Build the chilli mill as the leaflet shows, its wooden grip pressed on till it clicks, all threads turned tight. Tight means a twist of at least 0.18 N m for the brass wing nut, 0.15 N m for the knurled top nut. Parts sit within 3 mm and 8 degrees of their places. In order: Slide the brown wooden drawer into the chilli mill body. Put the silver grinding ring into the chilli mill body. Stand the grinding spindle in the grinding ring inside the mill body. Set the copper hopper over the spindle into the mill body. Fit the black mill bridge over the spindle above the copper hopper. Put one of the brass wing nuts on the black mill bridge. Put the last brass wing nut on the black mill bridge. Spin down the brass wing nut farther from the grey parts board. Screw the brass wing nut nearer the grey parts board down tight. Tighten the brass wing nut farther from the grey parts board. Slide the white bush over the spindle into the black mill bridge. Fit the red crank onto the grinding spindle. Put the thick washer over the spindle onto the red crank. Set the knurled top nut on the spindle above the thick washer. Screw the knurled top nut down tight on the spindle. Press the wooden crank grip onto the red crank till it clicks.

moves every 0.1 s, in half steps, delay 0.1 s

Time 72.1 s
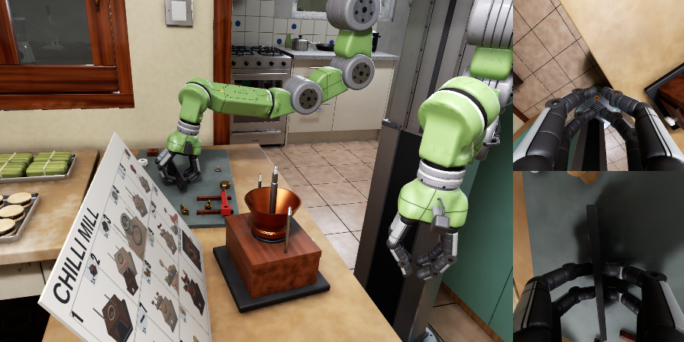C524 R446617483475596491590527534004t518487629i518507627m482509628r482490629e534559516 L566592368500600500406500534004t518510647i518490647m482490647r482510647e609555428

hold
R504498502499500502500t500502498i500497498m500496498r500507495
R505498503t500500499i500499500m500499500r500501500
R506496501t500499500i500501500m500501500r500499500
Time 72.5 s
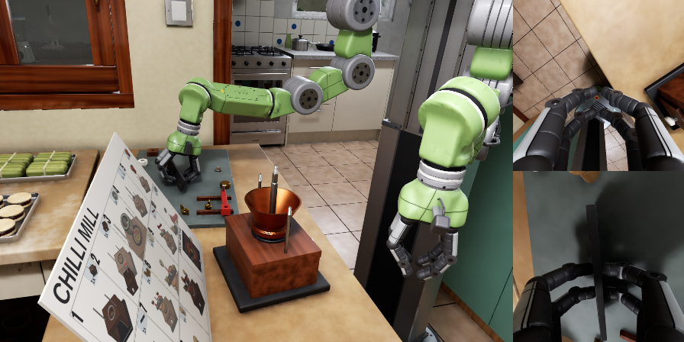C524 R446617483474596490590528534005t518486629i518508627m482510628r482489629e535559516 L566592368500600500406500534004t518510647i518490647m482490647r482510647e609555428

Rt500499500i500502500m500501500r500498500
R504498502501500494500t500498499m500502499r500498499
R505500503504500488500t500497500i500502500r500498500
R507504504505500485500t500492501i500510502m500509501r500492501
